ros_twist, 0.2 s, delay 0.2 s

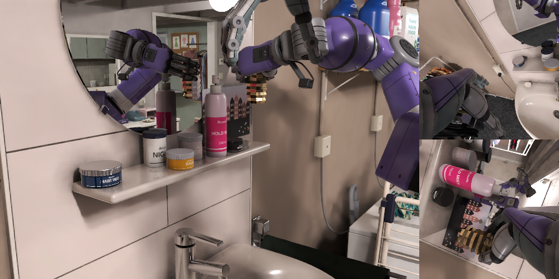R 339 -498 1386, -18 -92 -35, 98 -20 0, 39, tips 15 11 125, 22 65 126, 4 65 125, -12 63 122. L 418 -41 1436, 0 0 -100, -100 0 0, 96, tips 15 12 123, 21 -106 124, 4 -106 125, -13 -107 122. Camera 574 512 1436, -12 -97 -20, -99 13 -1

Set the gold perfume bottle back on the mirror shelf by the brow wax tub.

right_twist: {linear: {x: 0.033, y: -0.045, z: -0.103}, angular: {x: 0.00, y: 0.00, z: 0.69}}
right_gripper: {position: 0.024}
right_thumb: {thumb_x: 0.000, thumb_y: 0.000, thumb_z: 0.000}
right_index: {index_x: 0.000, index_y: 0.000, index_z: 0.000}
right_middle: {middle_x: 0.000, middle_y: 0.000, middle_z: 0.000}
right_ring: {ring_x: 0.000, ring_y: 0.000, ring_z: 0.000}
left_twist: {linear: {x: 0.000, y: 0.000, z: 0.000}, angular: {x: 0.00, y: 0.00, z: 0.00}}
left_gripper: {position: 0.096}
left_thumb: {thumb_x: 0.000, thumb_y: 0.000, thumb_z: 0.000}
left_index: {index_x: 0.000, index_y: 0.000, index_z: 0.000}
left_middle: {middle_x: 0.000, middle_y: 0.000, middle_z: 0.000}
left_ring: {ring_x: 0.000, ring_y: 0.000, ring_z: 0.000}
